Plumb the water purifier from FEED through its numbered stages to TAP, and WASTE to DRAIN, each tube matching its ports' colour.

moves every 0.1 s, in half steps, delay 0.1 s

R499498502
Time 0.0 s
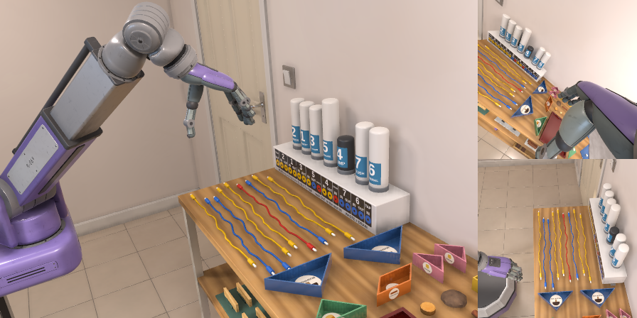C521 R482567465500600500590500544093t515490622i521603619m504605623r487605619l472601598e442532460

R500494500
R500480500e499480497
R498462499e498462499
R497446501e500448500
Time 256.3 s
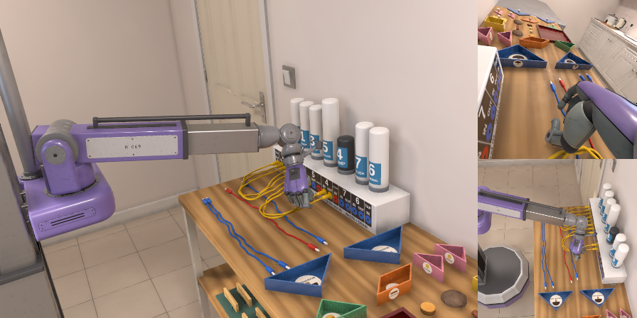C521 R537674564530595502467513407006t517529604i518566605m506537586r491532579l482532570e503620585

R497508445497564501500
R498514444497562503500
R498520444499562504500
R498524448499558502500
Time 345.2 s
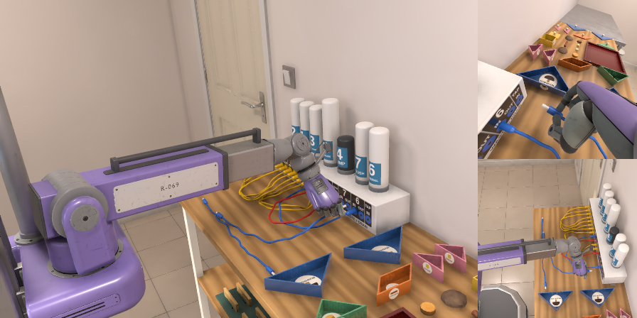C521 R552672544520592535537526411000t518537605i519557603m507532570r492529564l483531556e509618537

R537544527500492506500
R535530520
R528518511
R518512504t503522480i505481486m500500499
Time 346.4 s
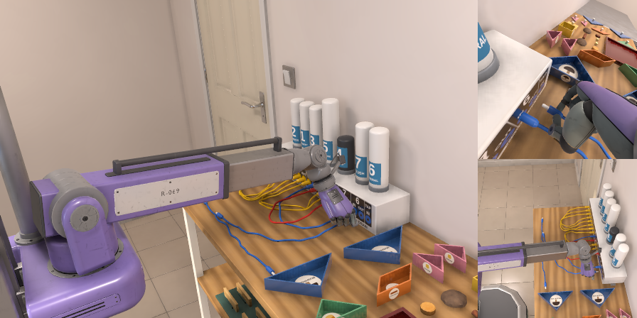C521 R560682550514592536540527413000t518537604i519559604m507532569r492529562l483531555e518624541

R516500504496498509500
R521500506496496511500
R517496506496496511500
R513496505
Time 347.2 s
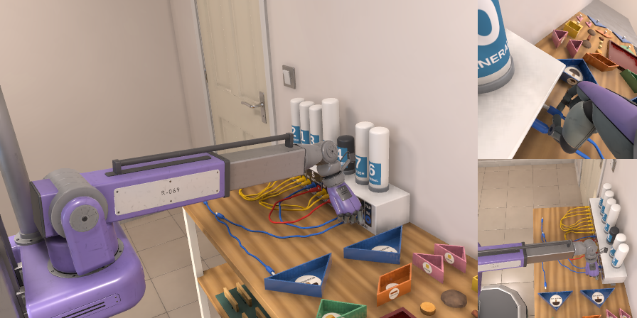C521 R565682552506594533540528413000t518537604i519559604m507532569r492529562l483531555e527624545

Rt502514489i503487492r499500500l501500502
Rt502516487i503484490
Rt503519485i504482488
Rt504521482i505480485
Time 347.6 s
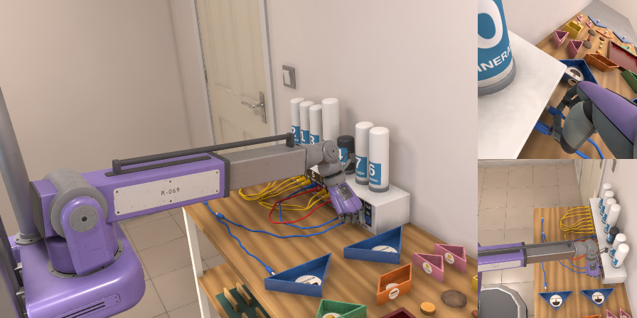C521 R565682553506594533540528413000t517537604i519559604m507532569r492529563l483531556e527624545

R504498501t504524479i505477482
R507498503t504526477i505477481
R509496504500502500500
R511496504t504526476i505478482
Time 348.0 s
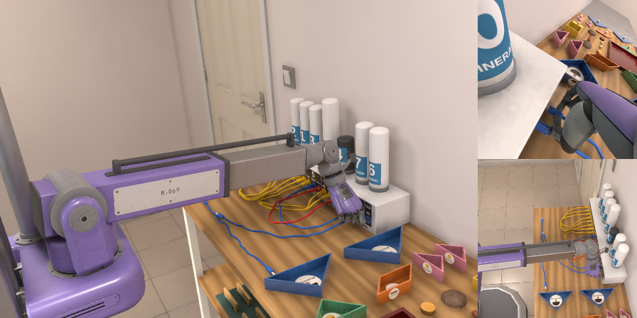C521 R566682553506594533540528413000t517537604i519558603m507532569r492529563l483531556e528624545

R511498504500504500500t503515490i503487492
Rt501500500i499500500r500500499l500500499
Rt501499500i500501500r500500499l500500499
R504498501t501499500r499500500l500500501
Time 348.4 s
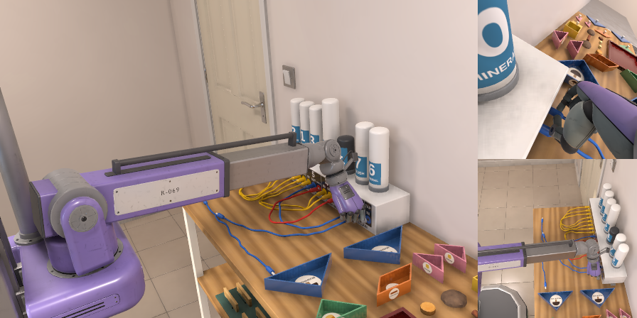C521 R567682553507594533538528412000t516537605i519559604m507532569r492529563l483531556e529623546

Rt500499499r500500501l500500501
Rt500498500i500501500
Rt500494500i499504501m500500501l501500501
Rt501493501i499506501m500500503r500501505l501500505
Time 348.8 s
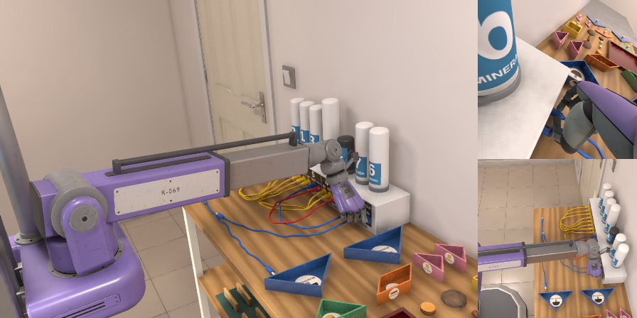C521 R567682553507594533538528412000t517535605i519560604m507532569r492528564l482531556e529623546

Rt501496500m500502511l500501509
Rt501499499i500502500m500502509r499503507l500500506
R491500495493498497500m499502509r499501508l500501508
R480502490481496495500i500499500m499502505r499501507l500501506
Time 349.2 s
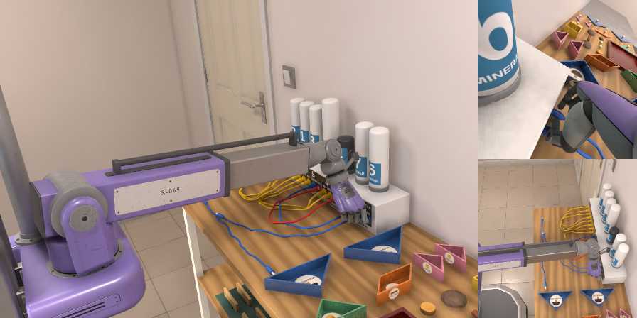C521 R567682553507594532538528412004t518530604i518566605m507534579r492530571l482531563e529624547

R476500489477494493500t500503500i500497500m499502507r500501506l500502507
R486500492485496494500t500504500i501495499
Rm500501504
Rt500503500i501495499
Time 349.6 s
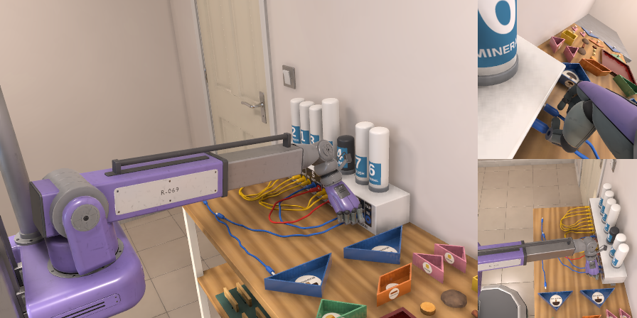C521 R564682552509597522541516410001t518533604i519562605m506536586r491532578l482532570e524625550

Ri500496499
Rt500502500i500496499
Rt500503500i501496499
Rt500499500i500499500
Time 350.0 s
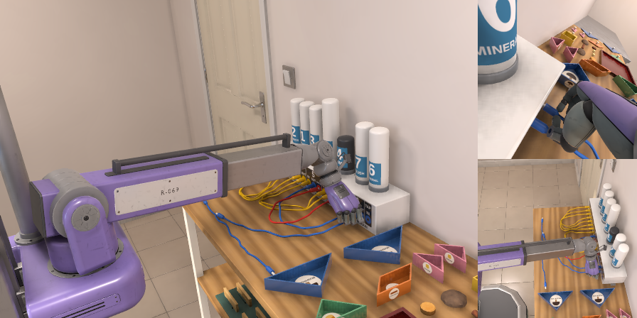C521 R564682552510597522541516410000t518535605i519557604m506536587r491532579l482533570e525625550

Rt501510494i502490494m500499498r500499497l501499498
Rt502520486i504482486m500498496r500499496l501499496
Rt504527479i506477479m500498496l502499496
Rm500498496r500499496l502499496
R502498501500502500500t504528477i506477478m500498496r500499496l502500496
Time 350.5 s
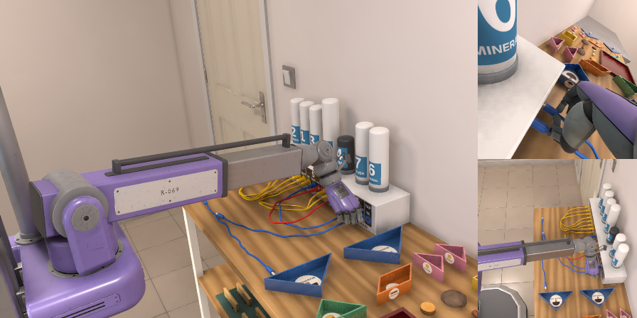C521 R564682552510597522541516410000t518536605i519556603m506534583r492531575l483531567e524625550

R509498504500504500500t504528476m500498496r500499496l501499496
R516498508500506500500t504528475i506477478m500499496r500499496l501499496
R521500512500508500500m500499496r500499496l500499496
R520500516500512500500m500499496r500499496
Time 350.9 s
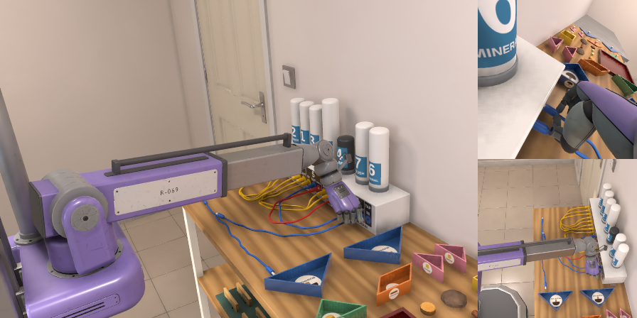C521 R565682552510597521539516409000t516537606i519556603m506532579r492530572l484530562e526626551

R521502519500512500500m500499496r500499496l500500498
R521502517500510500500m500499496r500499496l500501498
R517504513
Rm500500497r500500496l500501499
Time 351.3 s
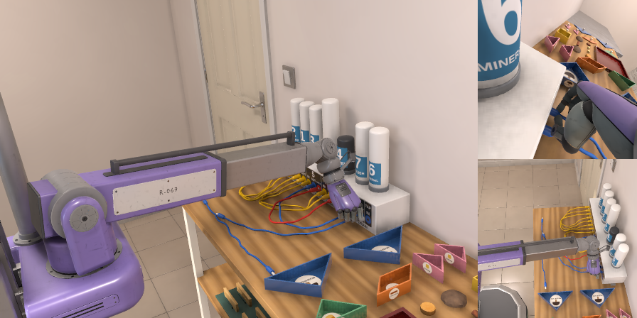C521 R566682553511597520531516406000t514539605i519556603m507531574r492528567l483530558e529626553

R514504514
hold
Rm500501498r500501497
R510504508500494500500t508524479i506478481m500501500r500501499l500500502
R502502501500488500500t506514489i503488491m500502505r500500503l500500506
R497500497500488500500t504498497i500502500m500503514r499501510l500501510
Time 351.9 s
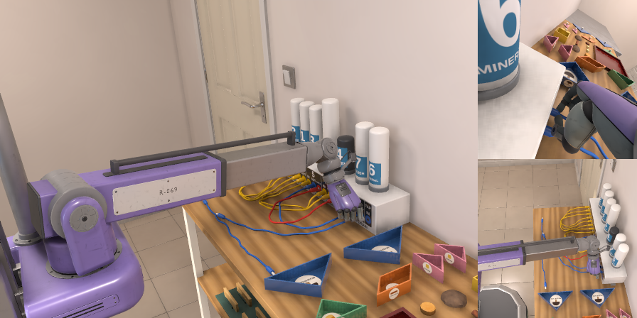C521 R566682553512597521532516407000t514539605i519557603m507532571r492529565l483531557e528626553

R494500498t503492500i499508502m500503510r499501508l500501509
R491498496501496498500t502491501i498509503m500501505l500501505
R484496492503496493500t501491502i498509503m500501503r500501503l500500502
R475494488505494487500t501493501i499503501m500501503r500501503l500501502
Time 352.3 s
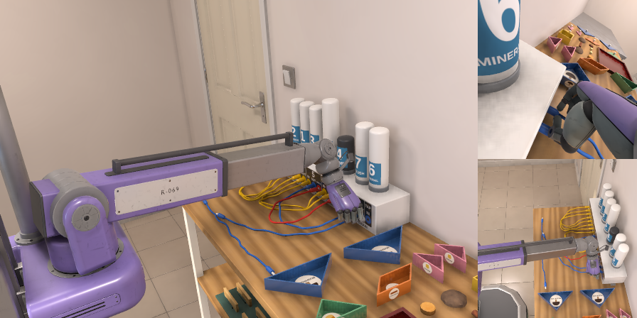C521 R566682553511597522537516408000t517534604i518563604m507535582r491530574l482532566e526625551

R470490484506494485500t501497500r500501503
R473488486504496489500t500501499i500498499m499501503l500501504
Rt500503499
R495496496r500500501l500500502
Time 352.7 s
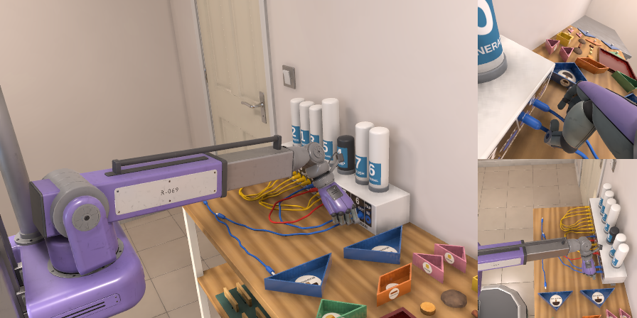C521 R561681550518595525541516410008t518528605i518566605m507536585r491531577l482532568e517625547

Rl500500501
Rl500500501
Rt500499500i500501500
R493492495
R486484492
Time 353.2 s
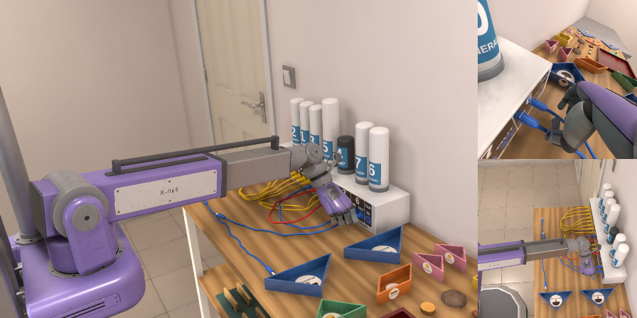C521 R560680550519595525541516410006t518530604i518566605m506536586r491531579l482532570e516625546

R468474494501494498500
R453470499500486500500
R437472508500478500500
R432478515502474501500
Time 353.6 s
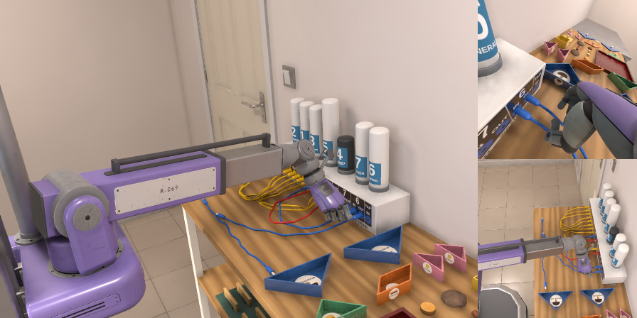C521 R552675550517595526548516414006t518530604i518566605m506536586r491531579l482532570e508621544

R442486519502476501500
R458492514502480501500
R479498509
R490500503
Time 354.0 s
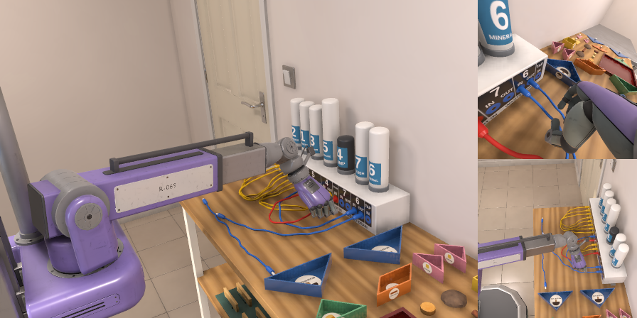C521 R543674554513595529559516421006t518530604i518566605m506536586r491531579l482532570e498619543

hold
hold
hold
B500496500
B499484500
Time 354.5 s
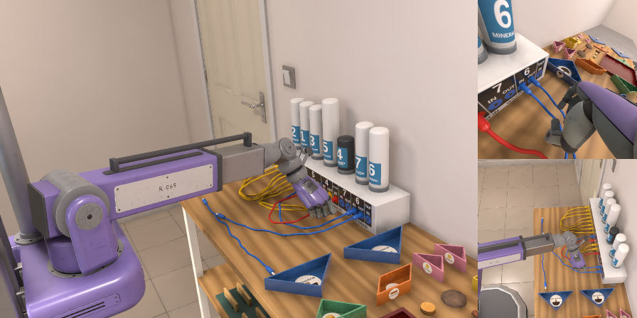C521 R543674554513595529559516421006t518530604i518566605m506536586r491531579l482532570e498619543

B498471500
B497465500
B498472500
hold
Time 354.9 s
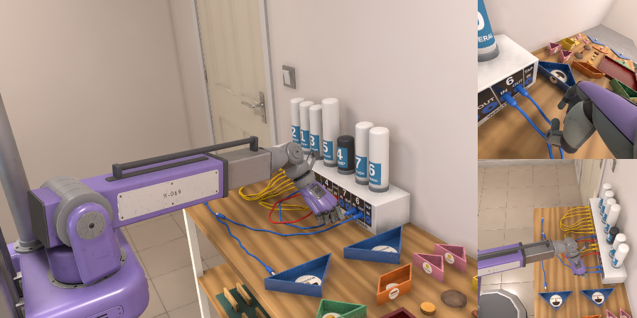C521 R548674541513595530559517421006t518530604i518566605m506536586r491531579l482532570e503619531

hold
hold
hold
hold
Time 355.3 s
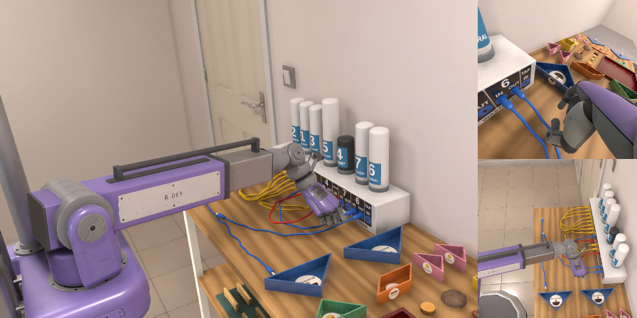C521 R548674542513595529559516421006t518530604i518566605m506536586r491531579l482532570e503619531

hold
hold
R490498503500494500500
R478498509500488500500
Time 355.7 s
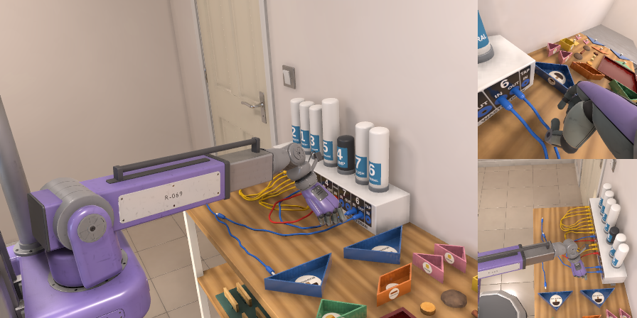C521 R548674542513595529560516421006t518530604i518566605m506536586r491531579l482532570e503619531

R456498520500478500500
R437498530502468501500
R416498541502456501500
R403498549502448501500
